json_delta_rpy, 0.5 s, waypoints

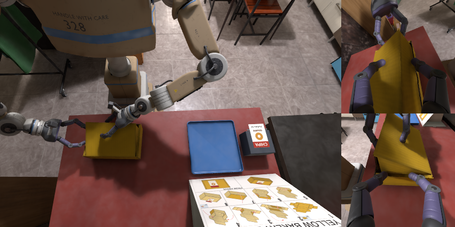R 409 -116 97, 5 80 -60, 100 -6 0, 48, tips 0 -32 146, 0 32 147. L 387 -22 119, 18 -80 -57, -93 5 -37, 58, tips 0 38 146, 0 -37 146. Base. Camera 603 218 800, -37 7 -93, 6 100 5

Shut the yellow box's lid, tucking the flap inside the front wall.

{"right": {"position": {"x": -1.5, "y": -0.8, "z": -10.4}, "rotation": {"roll": -1.0, "pitch": 0.0, "yaw": -0.2}, "grip": 0.43, "thumb": {"thumb_x": 0.0, "thumb_y": -1.4, "thumb_z": 0.3}, "index": {"index_x": 0.0, "index_y": 5.1, "index_z": 1.0}}, "left": {"position": {"x": -22.0, "y": -0.4, "z": -7.4}, "rotation": {"roll": 1.4, "pitch": 17.9, "yaw": 0.2}, "grip": 0.38, "thumb": {"thumb_x": 0.0, "thumb_y": -1.1, "thumb_z": 0.2}, "index": {"index_x": 0.0, "index_y": 1.1, "index_z": 0.3}}, "base": {"forward": -0.1, "left": 0.0, "turn_left": 0.0}}
